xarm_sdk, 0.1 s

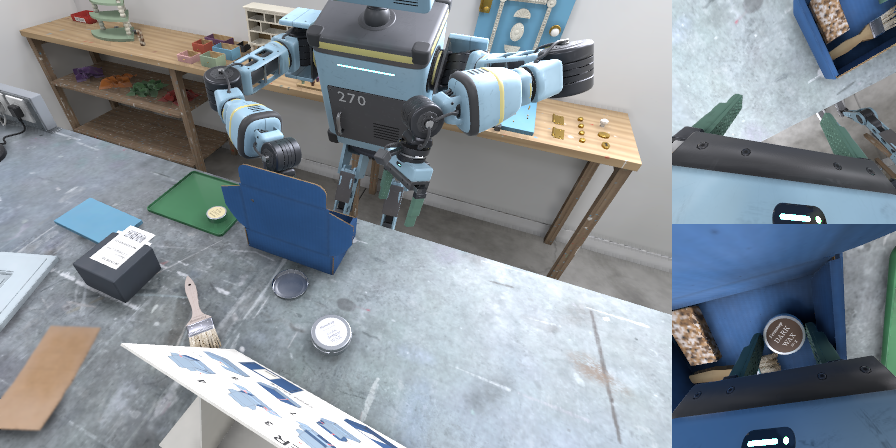R 574 -55 21, 17 0 -98, 0 -100 0, 59. L 506 218 143, 22 -5 -97, -69 -71 -12, 110. Base. Camera 1161 338 698, -67 -28 -69, -40 92 2
right.set_servo_cartesian([574.4, -55.1, 20.6, 180.0, -10.0, 0.2])
right.set_gripper_position(458)
left.set_servo_cartesian([505.7, 217.6, 142.9, -173.1, -11.2, -45.6])
left.set_gripper_position(848)
base.move(0.0, 0.0, 0.0)

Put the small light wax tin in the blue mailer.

right.set_servo_cartesian([573.7, -55.1, 39.6, 179.8, -9.9, 0.3])
right.set_gripper_position(520)
left.set_servo_cartesian([505.8, 217.8, 143.0, -173.1, -11.2, -45.6])
left.set_gripper_position(850)
base.move(0.1, 0.1, 0.0)
